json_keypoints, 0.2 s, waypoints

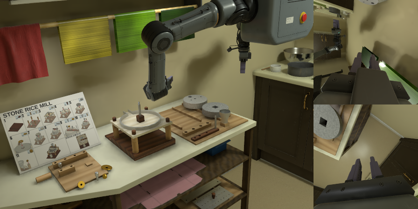R 385 -266 242, 0 1 -100, 67 -75 -1, 28. L 396 317 318, 53 -85 -3, 85 53 0, 26. Base. Camera -802 1198 776, 77 -51 -37, -57 -82 -6
{"right": {"points": [385.1, -267.4, 361.7, 369.3, -248.5, 241.8, 401.2, -284.2, 241.5]}, "left": {"points": [332.5, 418.4, 321.9, 415.9, 329.1, 318.3, 376.6, 304.4, 318.4]}, "base": [0.0, 0.0, 0.000]}

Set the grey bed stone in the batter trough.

{"right": {"points": [385.4, -267.3, 343.4, 369.5, -248.6, 223.5, 401.4, -284.1, 223.3]}, "left": {"points": [332.5, 418.4, 303.9, 416.0, 329.2, 299.8, 376.6, 304.5, 300.0]}}
